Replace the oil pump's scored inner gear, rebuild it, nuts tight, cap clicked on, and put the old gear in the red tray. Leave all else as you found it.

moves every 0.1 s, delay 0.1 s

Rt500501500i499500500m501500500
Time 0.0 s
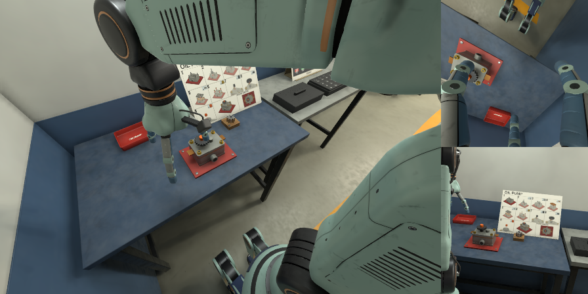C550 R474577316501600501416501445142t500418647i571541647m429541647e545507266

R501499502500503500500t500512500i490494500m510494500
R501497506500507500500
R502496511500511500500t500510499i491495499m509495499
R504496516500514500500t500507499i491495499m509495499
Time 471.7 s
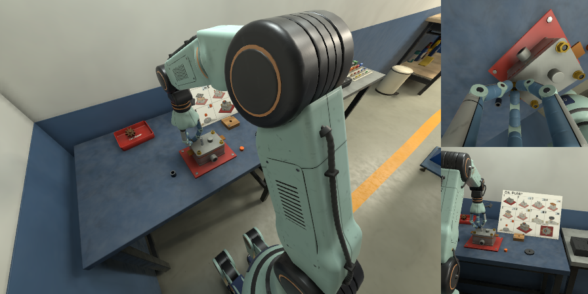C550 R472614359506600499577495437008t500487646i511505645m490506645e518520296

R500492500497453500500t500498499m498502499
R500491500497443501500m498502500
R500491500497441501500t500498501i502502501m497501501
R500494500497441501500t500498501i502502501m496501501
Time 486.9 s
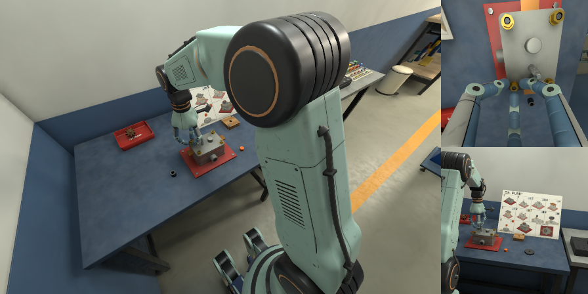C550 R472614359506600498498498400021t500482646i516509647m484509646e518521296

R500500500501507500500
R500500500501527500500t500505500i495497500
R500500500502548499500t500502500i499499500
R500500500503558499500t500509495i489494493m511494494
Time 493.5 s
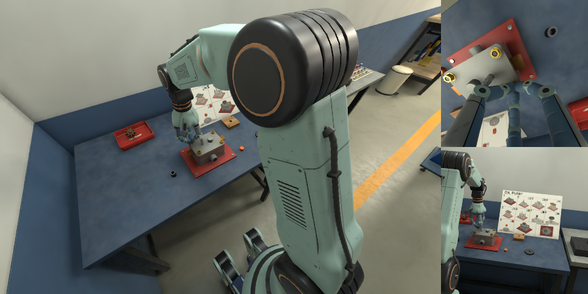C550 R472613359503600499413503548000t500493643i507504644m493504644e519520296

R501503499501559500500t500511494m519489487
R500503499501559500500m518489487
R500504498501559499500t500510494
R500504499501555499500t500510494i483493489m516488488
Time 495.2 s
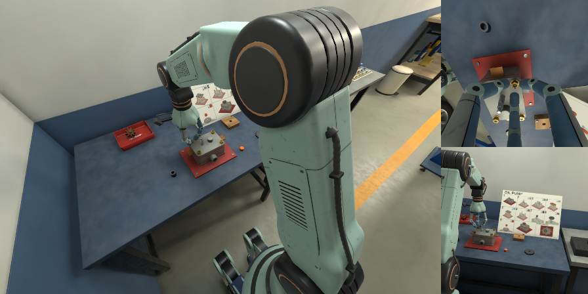C550 R472612359503600499508500600021t500481646i516509646m484509646e519520295

R500506500500490500500
R500502501500496500500
hold
R500500500
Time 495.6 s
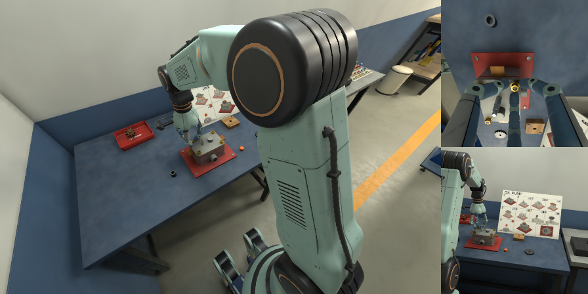C550 R472614359504600499495501600021t500481646i516509646m484509646e519520296

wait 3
R500500500500496500500t500501500i499500500m501500500
R500500500499476500500t500505500i496498500m504498500
R500500500499460501500
R500500500499478501500t500505500i500499500m504498500
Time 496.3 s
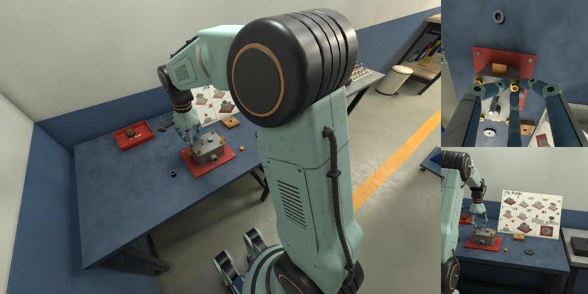C550 R472614359504600499472502596017t500484646i515509647m486508647e519520296

R500500500500508500500t500502499i497498499m503498499
R500500500501525499500t500509495i487492493m513493493
R500500500501532499500t500516491i478487486m521488486
R500500499501536500500t500514493i482490489m518488488
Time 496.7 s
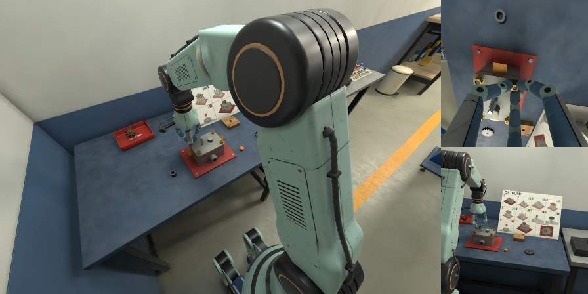C550 R472614359504600499484501599009t500488645i511505645m490508646e519520296

R500500499501534500500t500516491i479491486m519485485
R500503499500521500500t500509495i482493489m515487488
Rt500510494i481493488m516486487
Rt500511494i480493487
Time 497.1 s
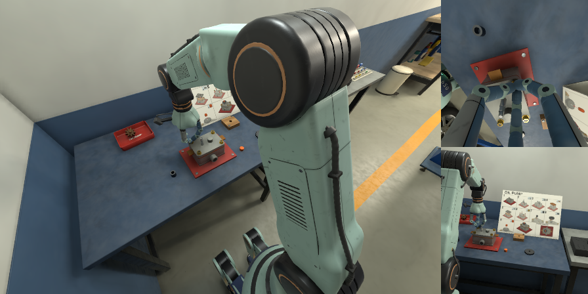C550 R472613359503600500522500597003t500493643i510501644m494509644e519520295

Rt500512493i479492486m517485486
Rm518486485
R500503499t500506496i485495491m512489490
Rt500496501i497502498m501496498
Rt500489503i505507502m492501502
R500502499t500488504i507508503m490502502
Rt500488504i508508504m489502503
Rt500496501i504504502m493500502
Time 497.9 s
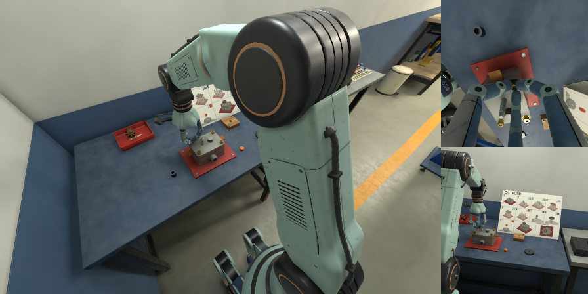C550 R472614359503600499523500597014t500484645i513507645m489509645e519520295

R500498500t500500501i501501500m498499500
R500495500t500502500i499499500m501499500
R500491500
R500488500
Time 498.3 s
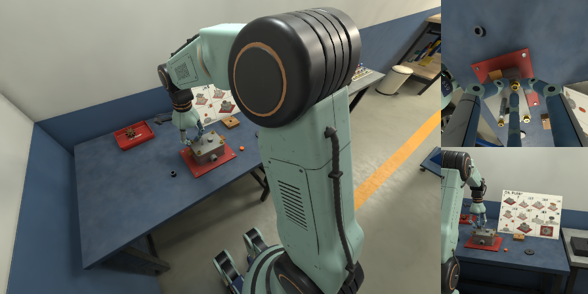C550 R472613359503600499522500597023t500481647i517510647m483509647e519520295

R500488500
R500490500
R500494500
hold
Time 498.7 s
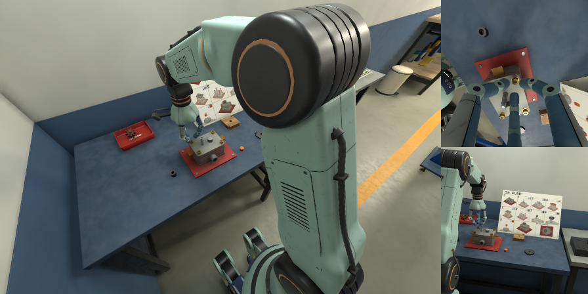C550 R472608359503600499522500597021t500482647i516509647m484509647e520519294

hold
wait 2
R497496495500495500500t500493500i506504500m494504500
R493493489500490500500
R487493481500486501500m495503500
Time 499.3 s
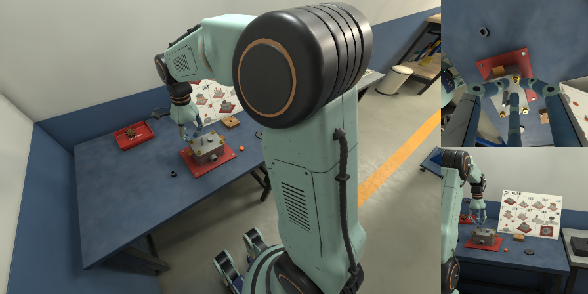C550 R472607358503600499519500598024t500480647i517510647m483510647e520518293

R482497473500484501500
R478508468500483501500
R477520465499483501500
R480531468499483501500
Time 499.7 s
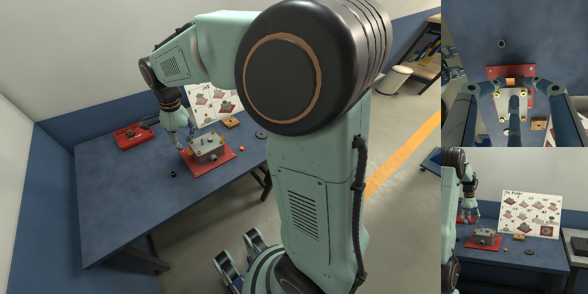C550 R466606349502600500500500600035t500475647i522513647m478513647e520516289

R484536474500483501500
R488532481500483501500
R492523487500484502500
R495516492500487501500
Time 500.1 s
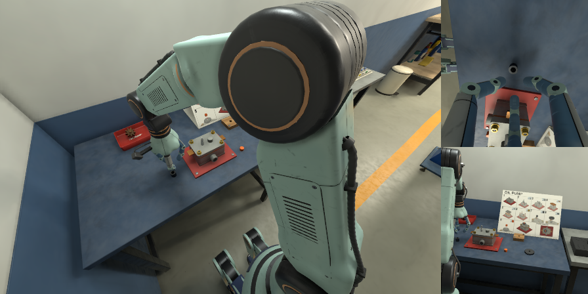C550 R457620336501600500471500596035t500475647i522513647m478513647e516518288

R497509495500491501500
R498504498
hold
R500500500
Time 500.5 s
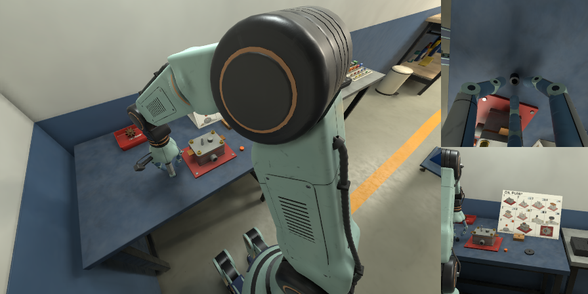C550 R455625333500600501458499591035t500475647i522513647m478513647e515518289

hold
hold
R501503501499499500500
R501507501
R500512500
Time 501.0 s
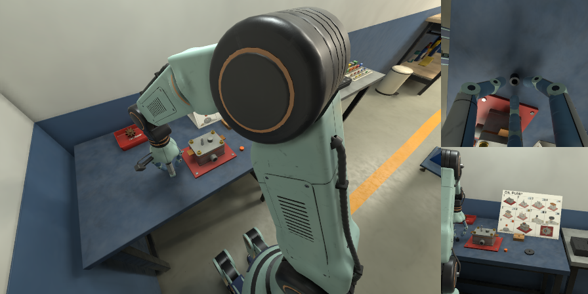C550 R455626334500600500457500590035t500475647i522513647m478513647e515519289

R500514500
R500513500
R500509500
R500506500
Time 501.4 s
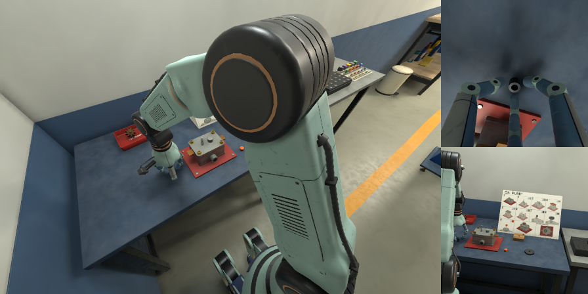C550 R455631334500600499457500590035t500475647i522513647m478513647e513520291

R500503500
hold
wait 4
Rt500506500i495497500m505497500
hold
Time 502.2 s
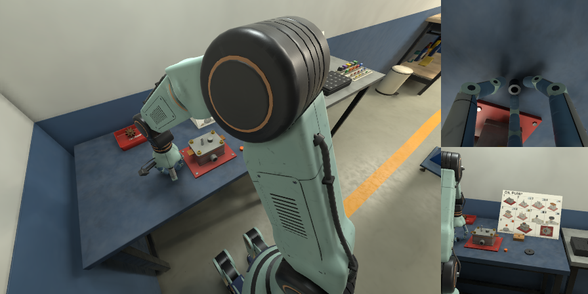C550 R455633334500600500457500590035t500475647i522513647m478513647e512521291

R500501500t500506500i495497500m505497500
Rt500506500i495496500m505497500
Rt500506500i495497500m505497500
Rt500506500i494497500m505497500
